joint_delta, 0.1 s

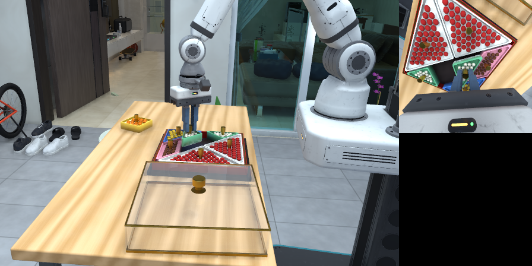R joints -15 31 120 0 29 65, 493 119 92, 0 0 -100, 76 65 0, 14. Torso joints 507. Camera 313 1089 460, 14 -92 -36, -99 -17 3

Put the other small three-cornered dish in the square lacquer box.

R500501500500499500486
